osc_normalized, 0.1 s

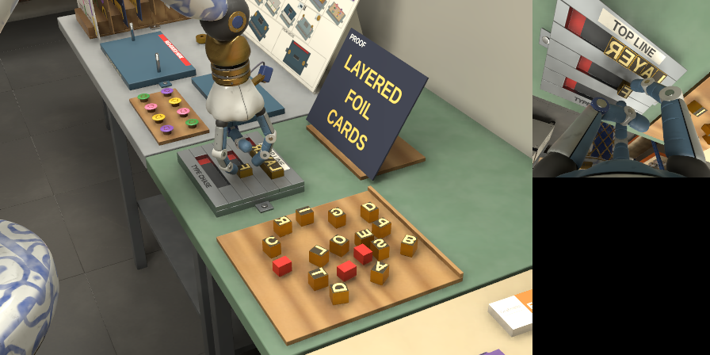R 571 -55 40, 4 -1 -100, -38 -92 -1, 36, tips 0 29 103, 21 12 146, -21 12 147. Base. Camera -186 -798 689, 62 56 -54, 65 -76 -4

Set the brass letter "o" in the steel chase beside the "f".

[-0.009, -0.031, 0.037, 0.000, 0.001, -0.041, 0.50, 0.000, 0.000, 0.000, 0.000, 0.000, 0.000, 0.000, 0.000, 0.000, 0.000, 0.000, 0.000]
